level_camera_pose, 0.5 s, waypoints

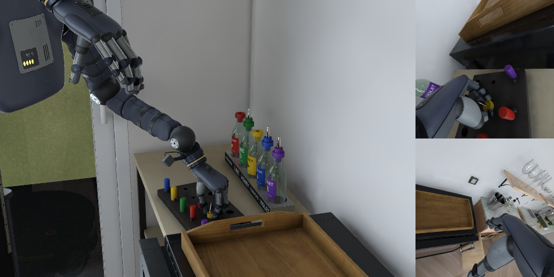R -168 253 913, 0 100 0, 93 0 -36, 96, tips 15 -12 123, 21 106 124, 4 106 125, -13 107 122, -28 104 102. L 10 782 1439, 0 100 0, -86 0 51, 16, tips 15 -30 124, 24 -61 126, 6 -61 125, -10 -41 63, -21 -39 58. Base. Camera 819, 0 36 93, 100 0 0
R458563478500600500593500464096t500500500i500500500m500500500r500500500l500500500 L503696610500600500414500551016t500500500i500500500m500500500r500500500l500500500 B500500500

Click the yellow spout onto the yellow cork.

L503689611500600500413500550000t502477493i498512496m499510496r500500496l500500496
